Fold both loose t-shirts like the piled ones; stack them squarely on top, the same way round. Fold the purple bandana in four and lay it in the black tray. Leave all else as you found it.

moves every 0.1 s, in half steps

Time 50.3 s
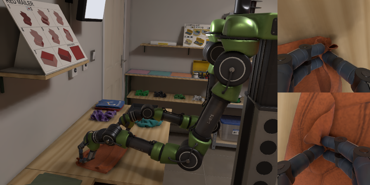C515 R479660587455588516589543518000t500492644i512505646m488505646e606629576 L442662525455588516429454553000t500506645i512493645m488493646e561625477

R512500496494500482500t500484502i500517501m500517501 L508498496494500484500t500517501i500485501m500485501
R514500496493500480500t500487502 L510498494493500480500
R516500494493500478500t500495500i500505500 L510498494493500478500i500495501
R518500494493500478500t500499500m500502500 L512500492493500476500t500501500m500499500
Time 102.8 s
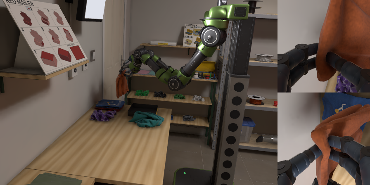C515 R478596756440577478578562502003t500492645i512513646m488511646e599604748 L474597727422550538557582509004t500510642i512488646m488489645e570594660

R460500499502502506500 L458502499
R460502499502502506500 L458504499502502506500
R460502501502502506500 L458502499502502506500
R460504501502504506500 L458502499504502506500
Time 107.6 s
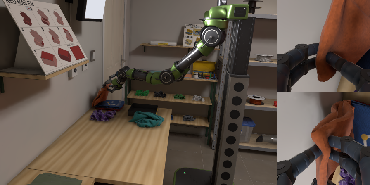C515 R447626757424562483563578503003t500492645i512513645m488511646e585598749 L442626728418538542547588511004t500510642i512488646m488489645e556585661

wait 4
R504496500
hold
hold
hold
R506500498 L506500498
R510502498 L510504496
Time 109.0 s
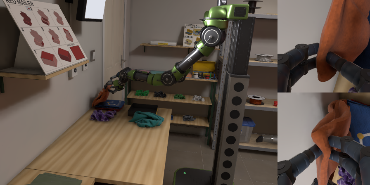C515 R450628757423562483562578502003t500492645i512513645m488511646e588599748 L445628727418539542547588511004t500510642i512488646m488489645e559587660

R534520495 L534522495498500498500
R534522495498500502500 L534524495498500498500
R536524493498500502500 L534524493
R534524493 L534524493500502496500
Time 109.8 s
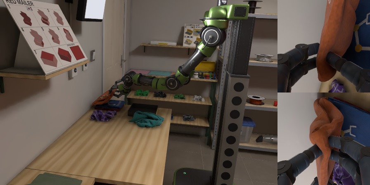C515 R460636755422560481561579502003t500492645i512513645m488511646e598604747 L455636726420542542550586510004t500510642i512488646m488489645e567593657

R532528495500500504500 L530526495498500496500
R530528495 L530528495498500496500
R530528495 L530528495498500496500
R530528493 L530528495498500496500
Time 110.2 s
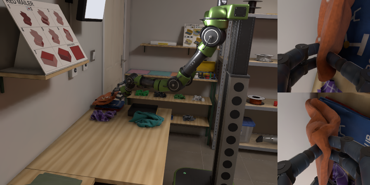C515 R464641754421559481560580502003t500492645i512513645m488511646e602605746 L460641725420544541552585509004t500510642i512488646m488489645e569595656

R528530495 L530530495496500494500
R528530495 L528532495
R526532495 L526532495496500494500
R524532495 L524532495496500494500
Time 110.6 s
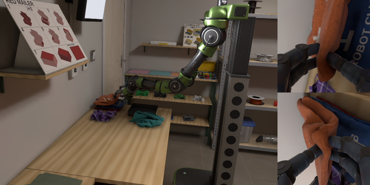C515 R469646754421559481560580502003t500492645i512513645m488511646e605606745 L464646725422547540554584508004t500510643i512488646m488489645e572597656

R522530495 L522530495496500494500
R520528497 L520526495498500494500
R516522496 L516522496
R512516496 L512516496498500496500
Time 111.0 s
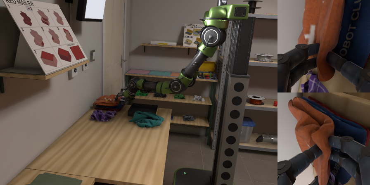C515 R471650753421559481560580501003t500492645i512513645m488511646e607607745 L467651724423550540557582507004t500510643i512489646m488489645e573597655

hold
R506504498
L504500498i500515493
hold
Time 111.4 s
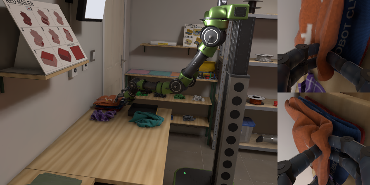C515 R472652753421559481560580501003t500492645i512513645m488511646e607607745 L468652724424552539558581506004t500510643i512489646m488489645e573597655

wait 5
R502498498
R504498498 L504498498
R508498496 L508500498
R512500496 L512500498502502500500
R514500496 L512500498
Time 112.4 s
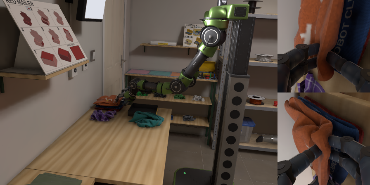C515 R473652753421559481560580502003t500492645i512513645m488511646e608607745 L469652724424552539558581506004t500510643i512489646m488489645e574598655

R514502496502502500500 L512500496
L510500496
R508500496 L510502496
R506498498 L508500498
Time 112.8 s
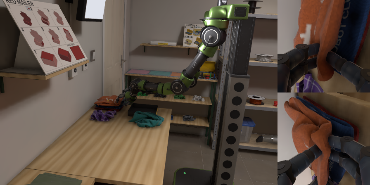C515 R475652753421559482560580502003t500492645i512513645m488511646e610608744 L470652724424551540558581506004t500510643i512489646m488489645e575599654

hold
hold
hold
R504496500498500500500t500520489m500483493 L502496498
R504494500t500510494i500494497m500491496 L504494498498500498500t500493496i500507496m500506497
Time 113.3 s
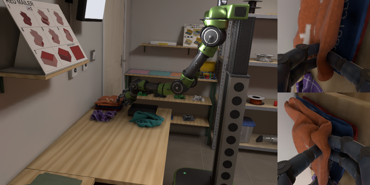C515 R475652753421559482560580501003t500492645i512513645m488511646e610608744 L470652724424551540558581506005t500510643i512489646m488489645e575599654

R506492500498498498500t500491499i500507500m500508499 L504490498498500496500t500509502i500492500m500491501
R506490500t500478500i500517501m500519500 L504490498498500494500t500520503i500482501m500481502
R506490498500498496500t500476501i500518501m500521500 L504488498498500494500t500522502i500480501m500480501
R506490498500500496500i500513501m500515501 L506490498t500515501i500486501
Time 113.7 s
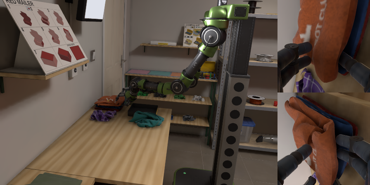C515 R476651753422560481561579501040t500471645i512528646m488528646e611608744 L471651723426554540560579505040t500529645i512472647m488472647e575599654

R506490498500500496500t500493500i500505500m500506500 L506490498498502496500t500506500i500494500m500495500
R506492498498500496500t500499500 L508492498498502496500
R506490498 L506492498500502496500t500502500
R506492498500498496500 L506492498500500496500t500501500
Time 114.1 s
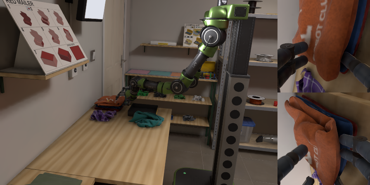C515 R476650753424562481563578501046t500468645i512531646m488531646e612608744 L472650723427556540562578504047t500533645i512469647m488469647e575599654

R510492496 L510494496t500499500
R514494496 L514494496500500498500t500499500
R522496495500500498500 L522496495
R528496495 L528496495500500498500
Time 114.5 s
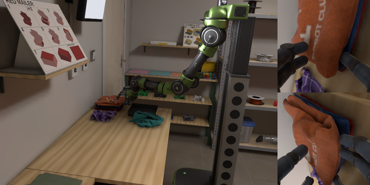C515 R479650752425563481564577502046t500468645i512531646m488531646e614609743 L474650723428557540563577504047t500532645i512469647m488469647e576599654

R536496493500500498500 L536496495500500498500
R542496493500500496500 L542496493498500496500
R544494493500500496500 L544496493498502496500
R546494493498500496500 L544494491
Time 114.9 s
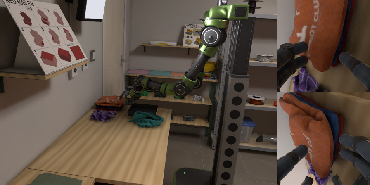C515 R485649751426564481565576502046t500468645i512531646m488531646e619610742 L480649722429559540565576503047t500532645i512469647m488469647e580602652

R544490493498498494500 L544492489500500496500
R544488491500498494500 L542486487500500496500
R540480493500500494500 L540482483
R538478493500500494500 L537478481498500498500
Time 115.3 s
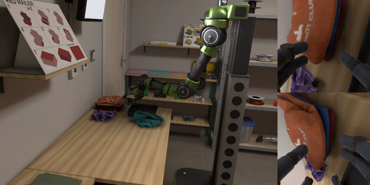C515 R491647750428566480568574502046t500468645i512531646m488531646e626610740 L487647720430560540566575503047t500532645i512469647m488469647e585604649

R534472493502500494500 L533474477498500498500
R530470493502500494500 L527470475498500498500
R526468493502500494500 L523470473498500498500
R524468495502500494500 L521468473498500498500
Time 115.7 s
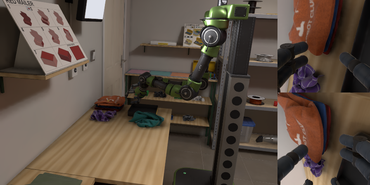C515 R496643749430569481570571502046t500468645i512531646m488531646e630611739 L491643716431561539567574502047t500532645i512469647m488469647e589606647

R520468495502500494500 L519470474
R518470496502500494500 L515472476
R514476496 L511476480
R510480498500500496500 L508480484498500498500
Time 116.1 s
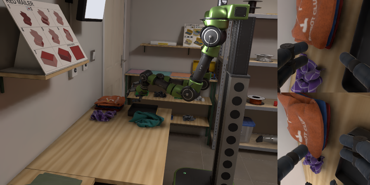C515 R499639749432571481572569503046t500468645i512531646m488531646e633611739 L493639713431562539568574502047t500532645i512469647m488469647e591607645

hold
hold
L502496498500500500500
hold
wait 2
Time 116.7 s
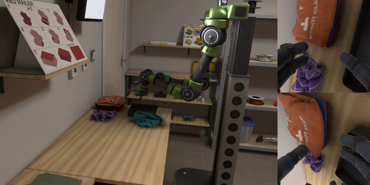C515 R499638749433572481573568503046t500468645i512531646m488531646e633611739 L493638712432562538568573501047t500532645i512469647m488469647e591607645

L502498496502496498500t500506500i500494500m500493500
L502496490504494492500
L504492482506488486500
L505490476508484482500
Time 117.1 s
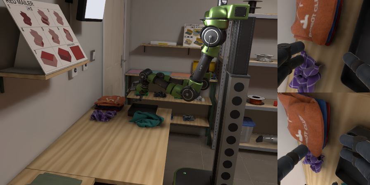C515 R499638749433572481573569503046t500468645i512531646m488531646e633611739 L494637711433565537571570506058t500538645i512463647m488463647e590607644

L505488470511478476500t500501500
L505486466513474472500i500499500
L507484464515472470500
L507484464515470470500
